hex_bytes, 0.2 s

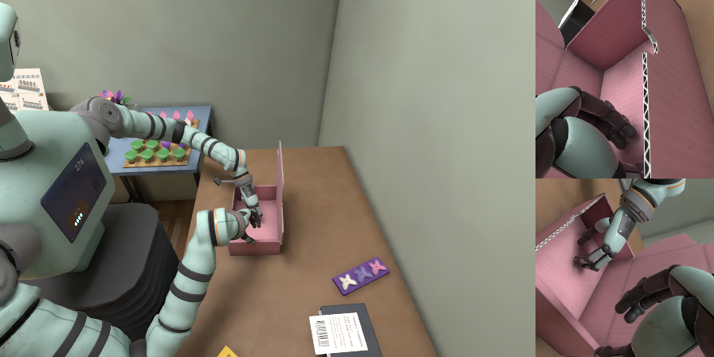R -46 585 412, 39 92 2, 13 -8 99, 36, tips 13 15 104, 18 64 105, 4 64 105. L -62 709 582, 9 100 2, -54 3 84, 26, tips 13 -20 104, 18 -59 105, 3 -58 105. Base. Camera 725, -1 68 73, 100 1 0

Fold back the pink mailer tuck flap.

6776F463D7AE7B1AC72CD7FF77380180188A8018008908018008008008008008009FD7FF7F17FF800800800800800800800800800
